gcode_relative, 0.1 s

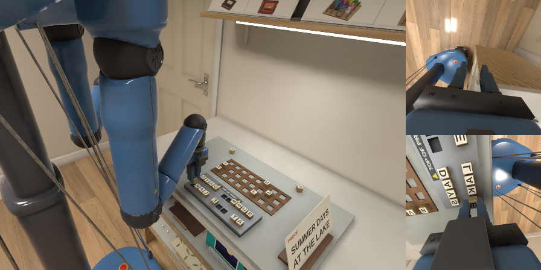R 341 -93 915, 0 0 -100, -100 0 0, 19. L 249 459 919, 0 0 -100, 100 0 0, 34. Base. Camera -104 -613 1502, 59 63 -51, 75 -66 4

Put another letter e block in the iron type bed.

T1 G91 G1 X0.0 Y-0.1 Z-6.1 A0.0 B0.0 C0.0 S0.0
